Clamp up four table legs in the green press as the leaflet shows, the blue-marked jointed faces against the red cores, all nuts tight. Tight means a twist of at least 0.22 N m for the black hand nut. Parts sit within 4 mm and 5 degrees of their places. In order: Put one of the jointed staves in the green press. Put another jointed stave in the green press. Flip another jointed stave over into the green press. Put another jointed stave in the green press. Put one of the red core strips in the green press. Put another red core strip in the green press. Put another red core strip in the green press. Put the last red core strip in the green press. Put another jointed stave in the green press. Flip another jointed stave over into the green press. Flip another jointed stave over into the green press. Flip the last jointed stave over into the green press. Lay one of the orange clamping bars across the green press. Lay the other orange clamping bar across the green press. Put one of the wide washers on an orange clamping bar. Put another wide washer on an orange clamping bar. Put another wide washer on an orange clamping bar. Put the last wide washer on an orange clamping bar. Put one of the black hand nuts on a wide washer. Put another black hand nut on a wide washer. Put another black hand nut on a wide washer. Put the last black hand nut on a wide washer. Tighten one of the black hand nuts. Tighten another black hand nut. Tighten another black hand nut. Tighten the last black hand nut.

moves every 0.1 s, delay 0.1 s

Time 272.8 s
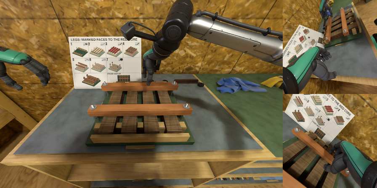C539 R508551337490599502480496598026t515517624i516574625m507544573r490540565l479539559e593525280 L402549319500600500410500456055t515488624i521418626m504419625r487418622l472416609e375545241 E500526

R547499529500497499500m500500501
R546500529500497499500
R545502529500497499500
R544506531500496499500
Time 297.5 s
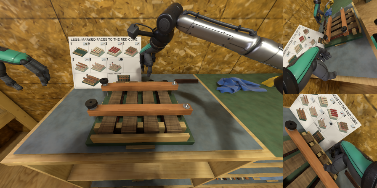C539 R508551353499600502458498591028t515517624i515576626m507544574r490540566l479540559e586525284 L402549319500600500410500456055t515488624i521418626m504419625r487418622l472416609e375545241 E500526

R546509524500489500500e516511493
R539515532499487500500e504514499
R532519538500486500500
R524522542500486500500
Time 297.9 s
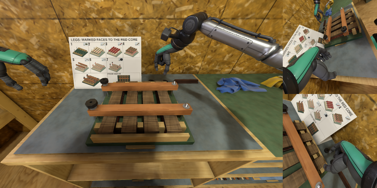C539 R527555363499600501445498583028t515517624i515576626m507544574r490540566l479540559e593530281 L402550319500600500410500456055t515488624i521418626m504419625r487418622l472416609e375545241 E500526

R520524544501486500500
R516528539501487500500
R511534529501490500500
R507533518501493500500
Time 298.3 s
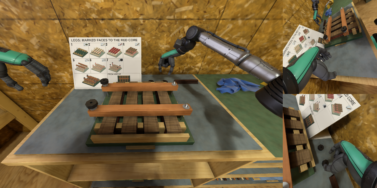C539 R537567382499600501429499570028t515517624i515576626m507544574r490540566l479540559e578536288 L402550319500600500410500456055t515488624i521418626m504419625r487418622l472416609e375545241 E500526

R503526509
R501515503
R500506500
hold
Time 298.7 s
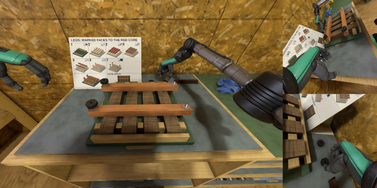C539 R538576385499600501426498567028t515517624i515576626m507544574r490540566l479540559e574539289 L402550319500600500410500456055t515488624i521418626m504419625r487418622l472416609e375545241 E500526

hold
hold
hold
R503504501
R506509501
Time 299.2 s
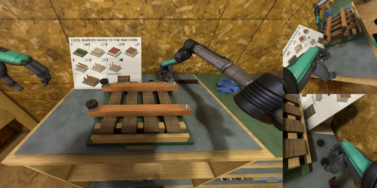C539 R538577385499600501426498567028t515517624i515576626m507544574r490540566l479540559e575540289 L402550319500600500410500456055t515488624i521418626m504419625r487418622l472416609e375545241 E500526

R506515501
R504516500501501499500
R502515500
R501512499
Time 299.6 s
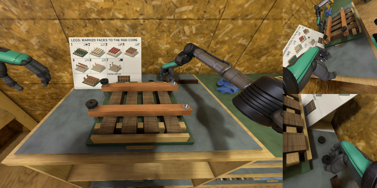C539 R540582386499600502426498567028t515517624i515576626m507544574r490540566l479540559e576542289 L402550319500600500410500456055t515488624i521418626m504419625r487418622l472416609e375545241 E500526

R500506500
hold
hold
hold
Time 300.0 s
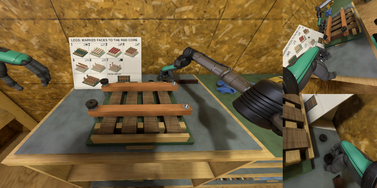C539 R540585386500600502426499567028t515517624i515576626m507544574r490540566l479540559e576544289 L402550319500600500410500456055t515488624i521418626m504419625r487418622l472416609e375545241 E500526

Rt500505500i500494500
hold
Rt500505500i500494500
Rt500505500i500494500
Ri500494500
Rt500503499i500496499
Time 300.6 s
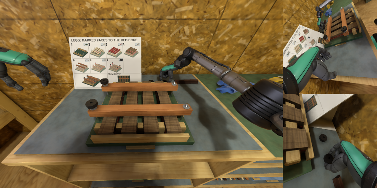C539 R540585386500600502426499567019t515522625i515569626m507544574r490540566l479540559e576544289 L402550319500600500410500456055t515488624i521418626m504419625r487418622l472416609e375545241 E500526

Rt500508498i501491497m500500498r500500498l500500499
Rt501514497i502486496m500500497r500500497l501500497
Rt501515497m500500497
Rt501516497i501486497m500500497r500500497l501501498
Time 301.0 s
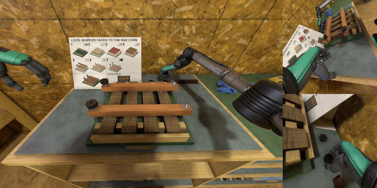C539 R540585386500600502426499567018t515523624i516568625m507544572r490540563l479540557e576544289 L402550319500600500410500456055t515488624i521418626m504419625r487418622l472416609e375545241 E500526

R500494500m500500497r500500497l500500498
R500485500i502486496m500500497l500500498
R500472500t501514497i503485496m500500497r500500497l500500498
R500459499e497477502
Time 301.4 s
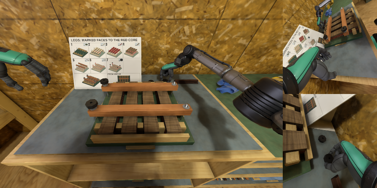C539 R540582386500600502426499567018t515523625i515568626m507544568r490540560l479540554e576543289 L402550319500600500410500456055t515488624i521418626m504419625r487418622l472416609e375545241 E500526

R500452493m500500497r500501497l500501498
R500452483
R501461470m500500497l500501498
R502474457499501500500r499501499
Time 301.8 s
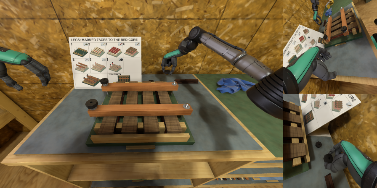C539 R540563381500600503426498567018t515523625i516568626m507544565r490541557l479541552e579534288 L402550319500600500410500456055t515488624i521418626m504419625r487418622l472416609e375545241 E500526

R502486449e550500473
R501492445499501500500e546501471
R501493445m500501499r500502499e540501471
R501494445e535501470
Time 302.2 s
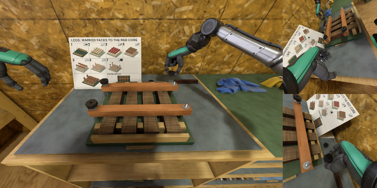C539 R540557361500600503427498568018t515523625i516568626m507544563r490542556l478541551e598534278 L402550319500600500410500456055t515488624i521418626m504419625r487418622l472416609e375545241 E500526

R501494445
R501492445499501500500
R501493445
R501493446
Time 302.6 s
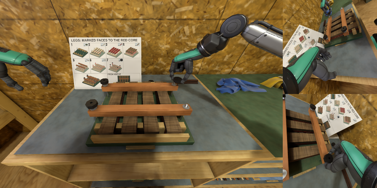C539 R541554339500600503428498569018t515523625i516568626m507545563r490543556l478541551e612534266 L402550319500600500410500456055t515488624i521418626m504419625r487418622l472416609e375545241 E500526

R500493447
R500494448498501500500
R501496455
R501501468
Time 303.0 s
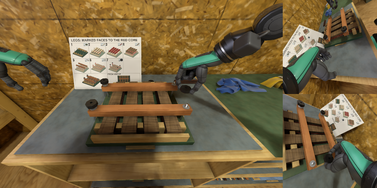C539 R541552318500600503429498570018t515523625i516568626m507545563r490543556l478541551e620534253 L402550319500600500410500456055t515488624i521418626m504419625r487418622l472416609e375545241 E500526

R500504482
hold
hold
R500500500
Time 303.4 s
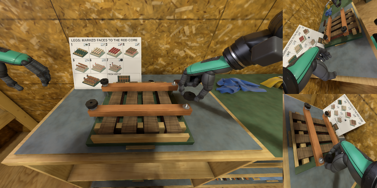C539 R541553311500600502428499570018t515523625i516568626m507545563r490543556l478541551e623535248 L402550319500600500410500456055t515488624i521418626m504419625r487418622l472416609e375545241 E500526

hold
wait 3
R500501498
R499502496500500501500
R499503495
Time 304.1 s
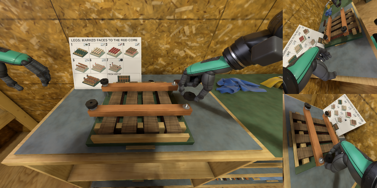C539 R541553311500600501428499570018t515523625i516568626m507545563r490543556l478541551e623535248 L402550319500600500410500456055t515488624i521418626m504419625r487418622l472416609e375545241 E500526

R500503496
R500503496t502515496i501486496
R499503496
R499504497500499501500
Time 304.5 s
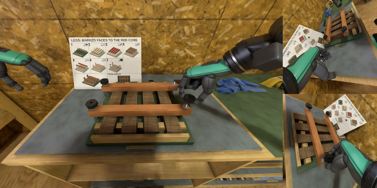C539 R541554309499600502428498570018t515523624i515568626m507545563r490543556l478541551e623535246 L402550319500600500410500456055t515488624i521418626m504419625r487418622l472416609e375545241 E500526

R500504499
R500505499
R500505499
R500505500
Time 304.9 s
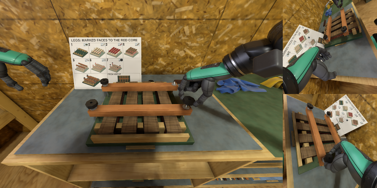C539 R540556309498600502428498569018t516523624i515568625m507545563r490543556l478541551e624536245 L402550319500600500410500456055t515488624i521418626m504419625r487418622l472416609e375545241 E500526

R500504500
R500503500
R500503499
Rt500514497
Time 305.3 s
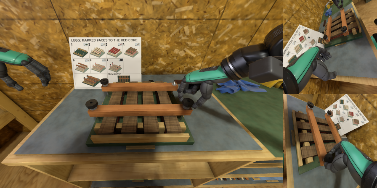C539 R540558309498600501428498569018t516524624i515568625m507545563r490543556l478541551e624536244 L402550319500600500410500456055t515488624i521418626m504419625r487418622l472416609e375545241 E500526

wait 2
Rt500507499i501492499
Rt501500500i500499500
Rt500499500i500501500
Rt500498500i500501500
Rt500498500i500502500
Rt500497500i500502500
Rt500495500i501507500m500499504r500498503l500500502
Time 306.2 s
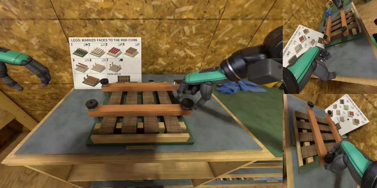C539 R540559308498600501428498569022t516521624i514572626m507545563r490543556l478541551e624536244 L402550319500600500410500456055t515488624i521418626m504419625r487418622l472416609e375545241 E500526

Ri501505500m500498507r500499503l500499503
Rm500498507r500498506l501498506
R500500500m499500506r500499504
R500496501m499501505l500500503
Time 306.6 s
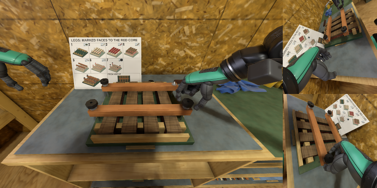C539 R540559308498600501428498569028t515517624i515577626m507543570r490541561l479540556e624536244 L402550319500600500410500456055t515488624i521418626m504419625r487418622l472416609e375545241 E500526

R500488501r500500502l500500502e499495503
R496483509500501500500r500500502l500500502e496492511
R491485522500503500500r500500502
R485489536500505500500r500500502
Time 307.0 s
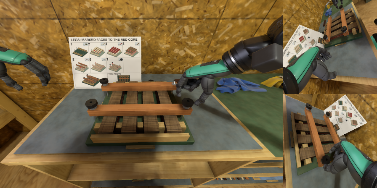C539 R539553313498600501429498570029t515516624i515577626m506544574r490541564l478539559e622534249 L402549319500600500410500456055t515488624i521418626m504419625r487418622l472416609e375545241 E500526

R480494546500506500500
R478497552501506500500r500499501
R478499554501507500500e470494539
R478500554501507500500e468493536
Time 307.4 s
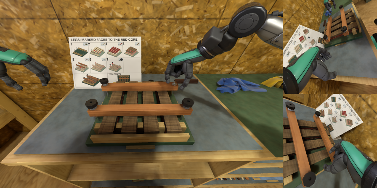C539 R532551330498600501434498575029t515516624i515577626m506544574r490540566l478540559e614532262 L402550319500600500410500456055t515488624i521418626m504419625r487418622l472416609e375545241 E500526

R479500553501507500500e465493534
R480504554501508500500e464497531
R482506554502508500500e463497528
R484513554502509500500e462499525
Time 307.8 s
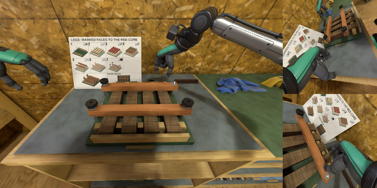C539 R523552352498600500443499582029t515516624i515577626m506544574r490540566l478540559e600530276 L402549319500600500410500456055t515488624i521418626m504419625r487418622l472416609e375545241 E500526

R488518553501510500500
R490521553501510500500
R492526551501510500500
R493530546502509500500
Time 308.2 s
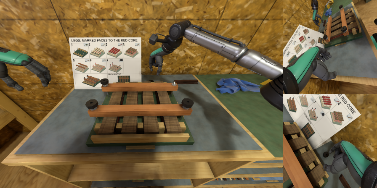C539 R518560373499600500453499589029t515516624i515577626m506544574r490540566l478540559e584531286 L402550319500600500410500456055t515488624i521418626m504419625r487418622l472416609e375545241 E500526

R496537536502508500500
R498536524502505500500
R499530511
R500519504501501500500
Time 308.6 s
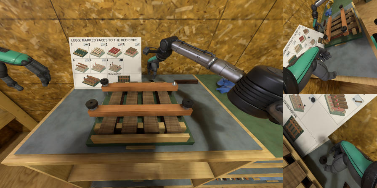C539 R517574386499600501462499592029t515516624i515577626m506544574r490540566l478540559e569536291 L402550319500600500410500456055t515488624i521418626m504419625r487418622l472416609e375545241 E500526

hold
hold
R500500499
hold
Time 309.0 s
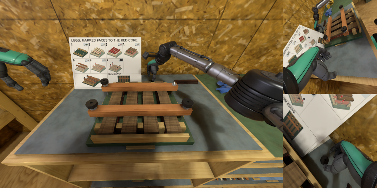C539 R517577387499600502462498593029t515516624i515577626m506544574r490540566l478540559e569538291 L402550319500600500410500456055t515488624i521418626m504419625r487418622l472416609e375545241 E500526

hold
hold
R501505500
R501511500500499499500
R501516500
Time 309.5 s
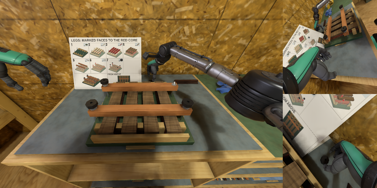C539 R517578387499600502462498593029t515516624i515577626m506544574r490540566l478540559e569539291 L402550319500600500410500456055t515488624i521418626m504419625r487418622l472416609e375545241 E500526

R500515500e502504500
R500513499e503503500
R500509499
R500504500
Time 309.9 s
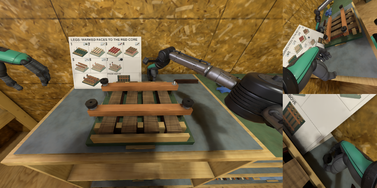C539 R517584386500600502461499592029t515516624i515577626m506544574r490540566l478540559e570540291 L402549319500600500410500456055t515488624i521418626m504419625r487418622l472416609e375545241 E500526

hold
hold
hold
Rt500505500i500494499
hold
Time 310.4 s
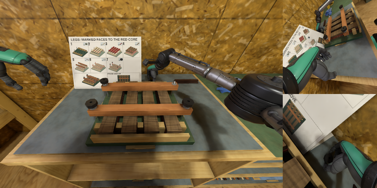C539 R517585386500600502461498592029t515517624i515577626m506544574r490540566l478540559e570541291 L402549319500600500410500456055t515488624i521418626m504419625r487418622l472416609e375545241 E500526

Ri500495500
Rt500504500i500496500
Rt499504500i499496500
Rt499504500i499495500
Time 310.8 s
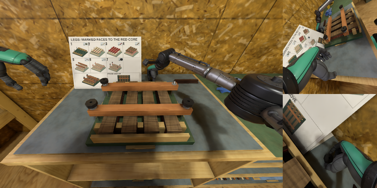C539 R517585386500600502461498592020t516522624i515571625m506544574r490540566l478540559e570541291 L402549319500600500410500456055t515488624i521418626m504419625r487418622l472416609e375545241 E500526

Rt500502500i500497500
Rt501507498i502492498m500500498r500500499l501500499
Rt501513497i502487497m500500497r500500497l501500497
Rt501514497i501487497m500500497
Rt501515497i501486497m500500497r500500497l500500497
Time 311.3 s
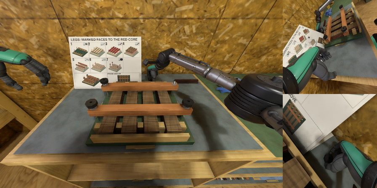C539 R517585386500600502461498592018t515524624i516569625m506544572r490540564l479540557e570541291 L402549319500600500410500456055t515488624i521418626m504419625r487418622l472416609e375545241 E500526

Rm500500497r500500497
R500494500i502486496m500500497l500500498
R500485500m500500497r500500497l501501498
R500472500
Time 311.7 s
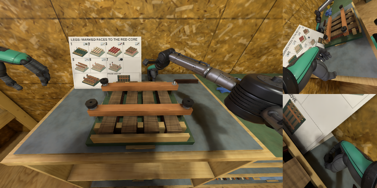C539 R517584386500600502461498592017t515524624i515569625m506544568r490540561l479540555e569540291 L402549319500600500410500456055t515488624i521418626m504419625r487418622l472416609e375545241 E500526

R500460500m500500497r500501497l500501498
R501453494500499500500
R502451486500497500500m500500497l500501498e511477496
R504458474500495500500m500501498r499501499
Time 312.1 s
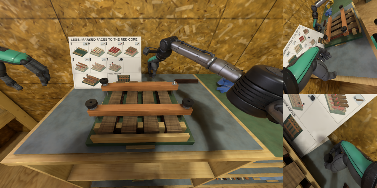C539 R517570386499600502461498592017t515524624i515569625m506544565r490541557l479541552e569535291 L402549319500600500410500456055t515488624i521418626m504419625r487418622l472416609e375545241 E500526

R506467463500493500500
R508477454500491500500
R509482450499490500500r500502499
R515486451499489500500
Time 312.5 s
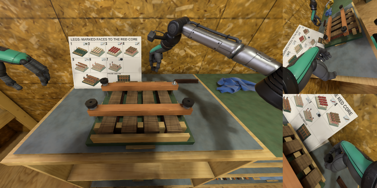C539 R519555372499600503453497588018t515524624i515569625m506545563r490541557l479542551e583529286 L402549319500600500410500456055t515488624i521418626m504419625r487418622l472416609e375545241 E500526

R524489456499487500500e539502478
R534493464498486500500e538504475
R541495472498485500500e533506476
R538499480498487500500e526507479
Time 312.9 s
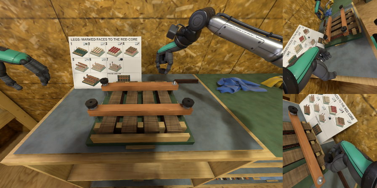C539 R530550353499600503437497577018t515524624i515569625m506545563r490543556l479542551e602531275 L402549319500600500410500456055t515488624i521418626m504419625r487418622l472416609e375545241 E500526

R528504488499491500500e518506484
R516506493499495500500
hold
hold
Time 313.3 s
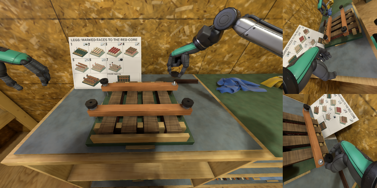C539 R540552349499600502429498570018t515524624i515569625m506545563r490543556l479542551e607533270 L402550319500600500410500456055t515488624i521418626m504419625r487418622l472416609e375545241 E500526

hold
hold
hold
R500500499
R500502497
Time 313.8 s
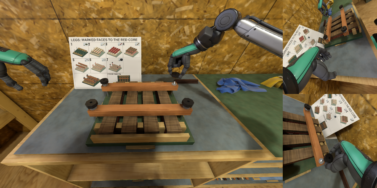C539 R540552349499600502428498570018t515524624i515569625m506545563r490543556l479542551e607533270 L402550319500600500410500456055t515488624i521418626m504419625r487418622l472416609e375545241 E500526

R500503496499500499500
R500503496
R500503496499500499500
R500504496499500499500
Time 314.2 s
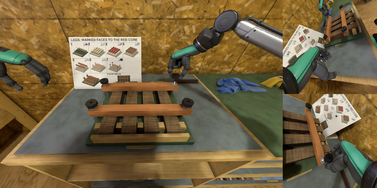C539 R540553347500600501428500570018t515524624i515569625m506545563r490543556l479542551e608533270 L402550319500600500410500456055t515488624i521418626m504419625r487418622l472416609e375545241 E500526

R500504496499500499500
R499504497499500499500
R499504498
R500505499
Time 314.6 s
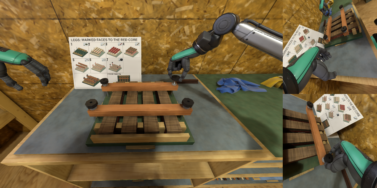C539 R540555346502600499428502570018t515524624i515569625m506545563r490543556l479542551e608534269 L402550319500600500410500456055t515488624i521418626m504419625r487418622l472416609e375545241 E500526

R500505500
R500505500
R500505499
R501504499
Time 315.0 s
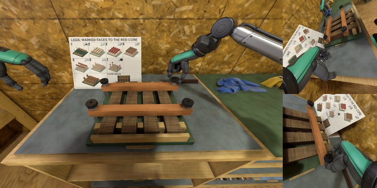C539 R540557346502600499428502570018t515524624i515569625m506545563r490543556l479542551e608534269 L402550319500600500410500456055t515488624i521418626m504419625r487418622l472416609e375545241 E500526

R500503500
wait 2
R500500499t501511498i501490498
Rt500504499i500496499
Rt500499500i500501500
Rt500499500
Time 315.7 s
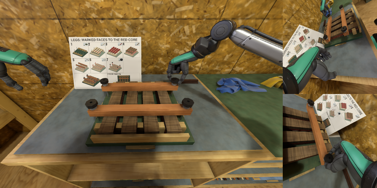C539 R540558346502600499428502570020t514523624i514570625m506545563r490543556l479542551e609535269 L402550319500600500410500456055t515488624i521418626m504419625r487418622l472416609e375545241 E500526

Rt500498500i500501500
Rt500498500i500502500
Rt500494500i500505500m500499502r500499501l500499501
Rt501493500i501508500m500499506r500499502l501498503
Rm500498507r500498506l500498505
Ri500503500m500499507r500499504l500499503
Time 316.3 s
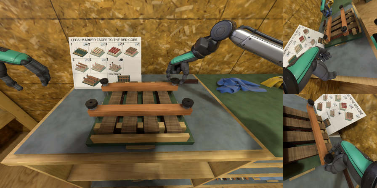C539 R540559346502600499428502570030t515516624i515578625m506544567r490542558l479540553e609535269 L402550319500600500410500456055t515488624i521418626m504419625r487418622l472416609e375545241 E500526

Rt500499500m500500505l500500502
Rm500501504r500498503l500500502
hold
Rr500499503
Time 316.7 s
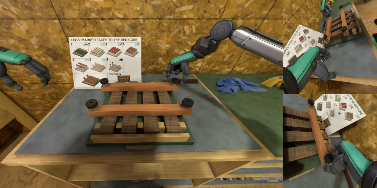C539 R540559346502600499428502570032t515514624i515579625m506544574r490539563l478539557e609535269 L402550319500600500410500456055t515488624i521418626m504419625r487418622l472416609e375545241 E500526

Rl501500502
Rr500501501
Rr500501501
R500500500r500501501l500500501
R500501500 L500501500
Re500495498 Le500495497
Re500491497 Le499491494
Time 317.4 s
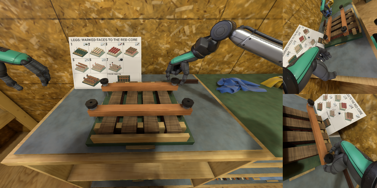C539 R540559346502600499428502570032t515514624i515579625m506544574r490540566l479539559e609535269 L402550319500600500410500456055t515488624i521418626m504419625r487418622l472416609e375545241 E500526

R500499500500500500500e499488496 Le499486492
Re499489496 Le500486492
R500500500e499485494 Le500482491
Re499484494 Le500481490
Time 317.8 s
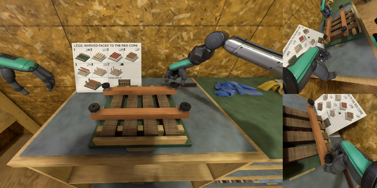C538 R540565349502600499428502570032t515514624i515579625m506544574r490540566l479539559e608537270 L402556322500600500410500456055t515488624i521418626m504419625r487418622l472416609e375546241 E500526

Re499484494 Le500480490
R500501499e498484494 Le500480491
Re498483494 Le500480492
Re498483495 Le500480492
